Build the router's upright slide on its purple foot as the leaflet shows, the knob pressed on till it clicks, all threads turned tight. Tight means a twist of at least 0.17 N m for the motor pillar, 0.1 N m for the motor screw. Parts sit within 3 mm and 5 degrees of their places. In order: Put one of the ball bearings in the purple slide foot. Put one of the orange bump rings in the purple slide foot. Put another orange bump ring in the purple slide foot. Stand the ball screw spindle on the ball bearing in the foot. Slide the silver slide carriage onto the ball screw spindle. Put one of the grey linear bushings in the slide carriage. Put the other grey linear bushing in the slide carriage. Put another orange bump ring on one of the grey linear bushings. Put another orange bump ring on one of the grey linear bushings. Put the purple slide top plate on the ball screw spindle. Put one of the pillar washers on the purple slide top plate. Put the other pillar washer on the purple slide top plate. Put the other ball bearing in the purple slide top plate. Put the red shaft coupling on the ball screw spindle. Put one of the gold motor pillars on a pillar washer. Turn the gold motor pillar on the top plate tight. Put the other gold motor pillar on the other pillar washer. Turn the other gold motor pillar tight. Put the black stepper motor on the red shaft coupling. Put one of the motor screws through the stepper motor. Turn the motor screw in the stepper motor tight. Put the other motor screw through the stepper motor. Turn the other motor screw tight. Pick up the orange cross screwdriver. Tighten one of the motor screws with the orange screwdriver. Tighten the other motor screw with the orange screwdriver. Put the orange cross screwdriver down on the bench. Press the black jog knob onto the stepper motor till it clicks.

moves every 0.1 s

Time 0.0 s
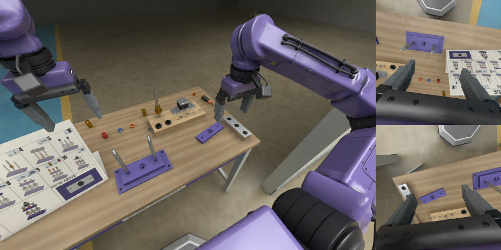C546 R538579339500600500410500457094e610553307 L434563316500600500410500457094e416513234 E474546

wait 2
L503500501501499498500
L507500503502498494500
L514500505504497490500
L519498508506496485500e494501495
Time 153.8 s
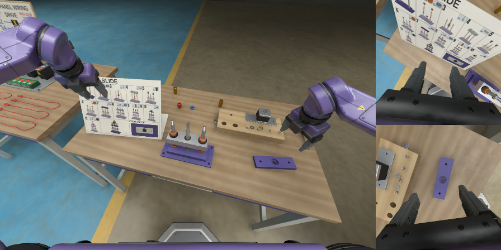C550 R602613328517598507531502405082e634558252 L420583358494594534598500518051e383540266 E500550

R513545490497516507500
R507547494498515506500
R502548496499514506500
R500548498499513506500
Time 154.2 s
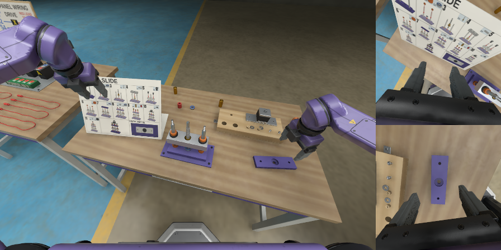C550 R605627326511599503516501401082e636567249 L420583358494594534598500518051e384539266 E500550

R499548499499512507500
R499548499499512507500
R499548499499512507500
R498545499500512507500
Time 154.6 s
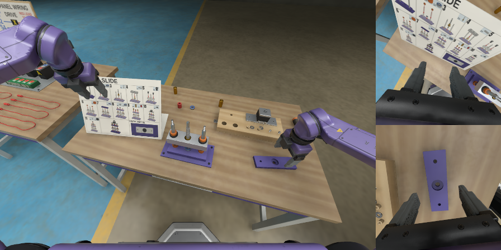C550 R604639325506600500505500400082e636569250 L420583358494594534598500518051e384539266 E500550

R498538500500510506500
R499527500500507504500
R499516500
hold
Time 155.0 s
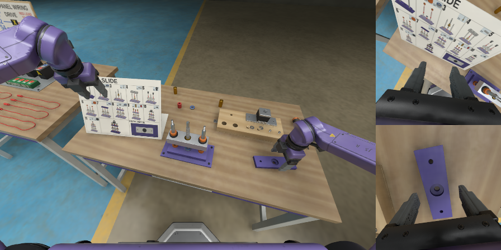C550 R604649325501600500496500400082e635569252 L420583358494594534598500518051e383539266 E500550

hold
hold
hold
R501506501
R501512502500501501500
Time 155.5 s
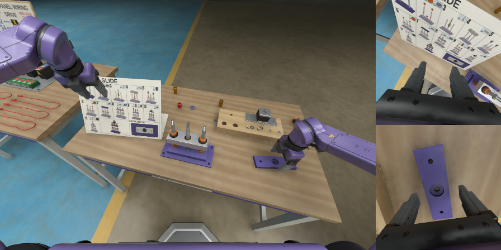C550 R604650325500600500495500400082e635569252 L420583358494594534598500518051e384539266 E500550

R501517503
R501519503
R500518502
R500517501
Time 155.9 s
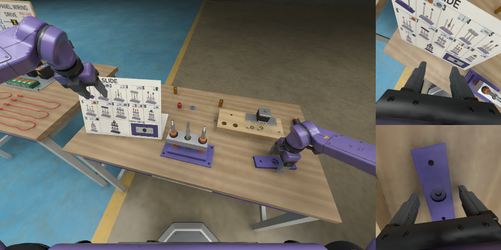C550 R604656326500600500495500400082e635568255 L420583358494594534598500518051e384539266 E500550

R500512500
hold
hold
R500500500500500500460
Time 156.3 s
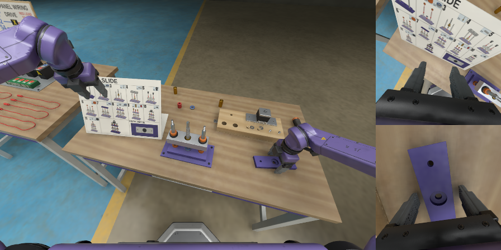C550 R604658326500600500495500400082e634568256 L420583358494594534598500518051e384539266 E500550

R500500500500500500460
R500500500500500500460
R500500500500500500490
R500500500500500500490
R500500500500500500490
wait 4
R500493500
R500484500
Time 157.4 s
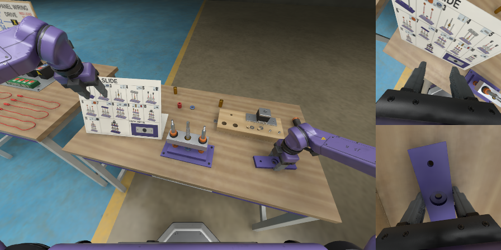C550 R604658326500600500495500400056e634568256 L420583358494594534598500518051e384539266 E500550

R500467500
R499451500501501500500
R497437500501502500500
R493430501500503500500
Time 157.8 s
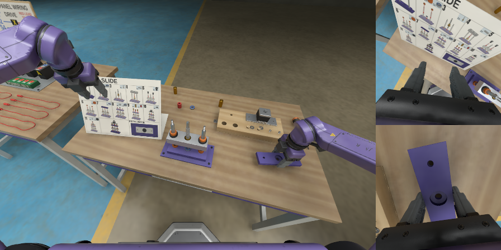C550 R604647326499600500494500400056e636569251 L420583358494594534598500518051e383539266 E500550

R485428502500503500500
R475430504499503500500
R462436506500503500500
R452442507500503500500
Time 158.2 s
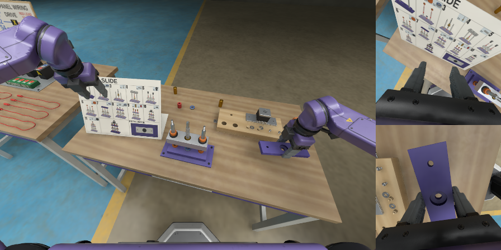C550 R600629327499600500491500400056e635565252 L420583358494594534598500518051e383539266 E500550

R443450508500503500500
R438455509500503500500
R435459510500503500500
R434461511500503500500
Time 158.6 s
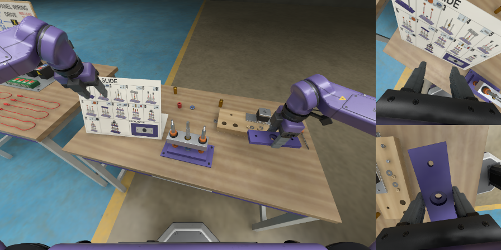C550 R581613330500600500487500401056e630552261 L420583358494594534598500518051e383539266 E500550

R433463510500503500500
R431465510500503501500
R429469510500503501500
R428473511500503501500
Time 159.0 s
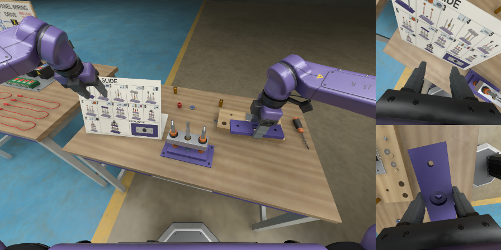C550 R562602333500600500484500401056e619542272 L420583358494594534598500518051e383539266 E500550

R426480512500503501500
R425486512500503501500
R424493512501503501500
R423497512501503501500
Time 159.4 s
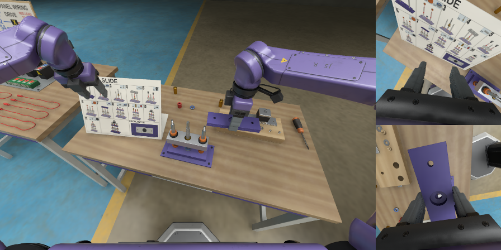C550 R540597337500600499480499402056e605535284 L420583358494594534598500518051e384539266 E500550

R423499512501503501500
R424500511500503501500
R428502510500503500500
R434504509500503501500
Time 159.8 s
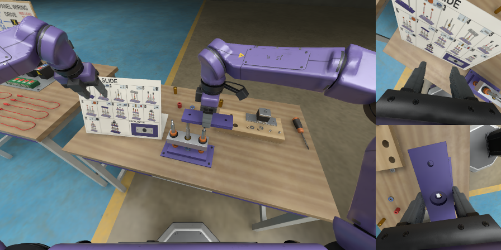C550 R518597340500600499477500403056e587534294 L420583358494594534598500518051e384539266 E500550

R448506507
R463507506501502501500
R479506504
hold
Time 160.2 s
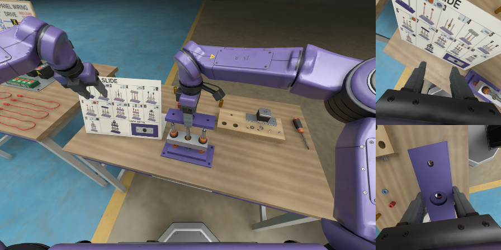C550 R505600343500600500475500403056e576536299 L420583358494594534598500518051e384539266 E500550

R496501500
hold
hold
hold
R499501499
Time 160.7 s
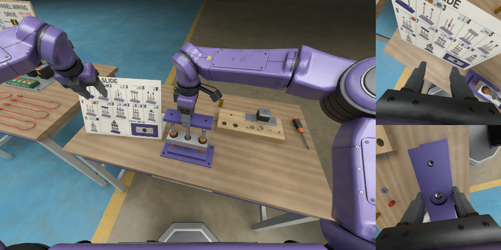C550 R503600343500600500475500403056e575536299 L420583358494594534598500518051e384539266 E500550

R499504499
R499506499
R500507499
R500507500
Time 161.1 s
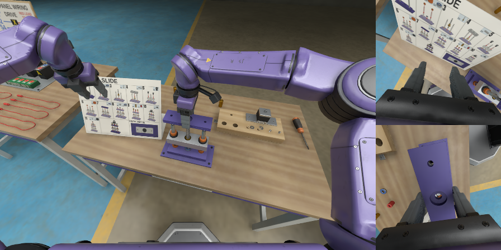C550 R503602343500600500475500403056e575537299 L420583358494594534598500518051e384539266 E500550

R500507500
R500507500
R500506499
R500504499
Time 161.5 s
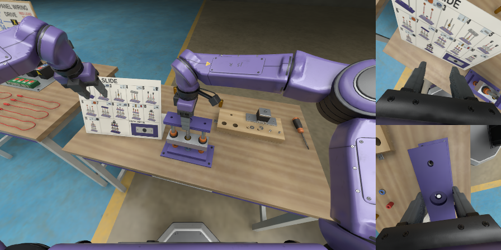C550 R503605343500600500475500403056e575538300 L420583358494594534598500518051e384539266 E500550

hold
hold
hold
R500505499
R500512500
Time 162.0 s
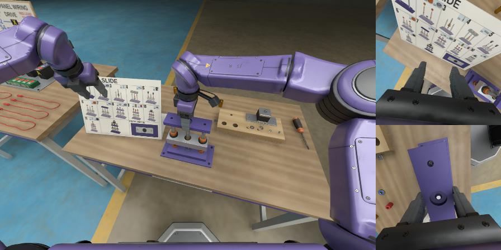C550 R503605343500600500475500403056e575538300 L420583358494594534598500518051e384539266 E500550

R500516500
R501515500
R501510499
hold
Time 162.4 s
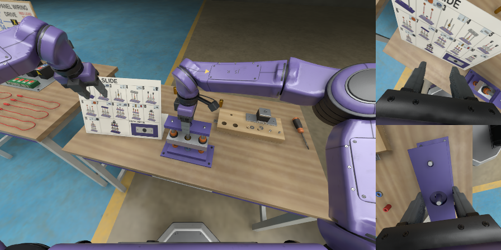C550 R503610343500600500475500403056e575541301 L420583358494594534598500518051e384539266 E500550

R500501499
hold
hold
hold
R500501500500500500514
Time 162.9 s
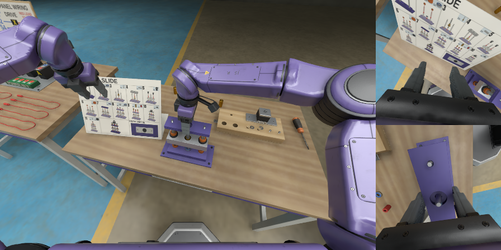C550 R503611343500600500475500403056e575541301 L420583358494594534598500518051e384539266 E500550

hold
hold
hold
R500499500
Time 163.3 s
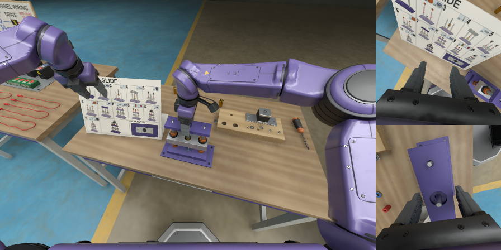C550 R503611343500600500475500403070e575541302 L420583358494594534598500518051e384539266 E500550

R500492499
R500481499500499500461
R500463500500497500500
R500447500500495500500
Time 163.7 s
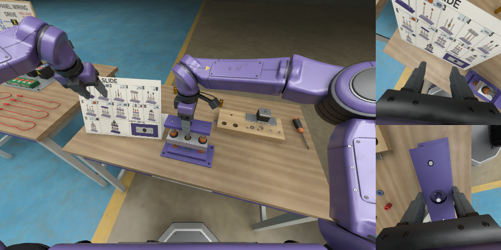C550 R503606342500600500476500403056e575539301 L420583358494594534598500518051e384539266 E500550

R500432500500493500500
R500422500501492500500
R500419499501491500500
R500418499500491500500
